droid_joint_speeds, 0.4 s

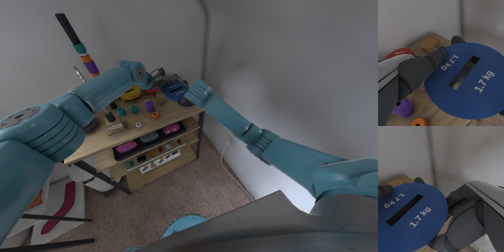R joints 47 20 -37 105 1 -91 109, 623 -160 145, 52 41 -75, 53 -84 -8, 36, tips 10 22 124, 20 75 126, 4 72 125. L joints 90 -4 -83 38 81 -51 42, 661 -84 137, -21 -41 -89, -98 16 15, 0, tips 64 -96 79, 23 -81 105, 4 -84 111. Torso joints 265. Base. Camera 158 -25 533, 59 -20 -78, -32 -95 0

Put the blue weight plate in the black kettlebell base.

[0.00, 0.00, 0.00, 0.00, 0.00, 0.00, 0.00, 0.66, 0.000, 0.000, 0.000, 0.000, 0.000, 0.000, 0.000, 0.000, 0.000, 0.00, -0.01, 0.00, -0.02, 0.00, 0.00, -0.01, 1.00, 0.000, 0.000, 0.000, 0.000, 0.000, 0.000, 0.000, 0.000, 0.000, 0.000, -0.219, 0.100, -0.053]
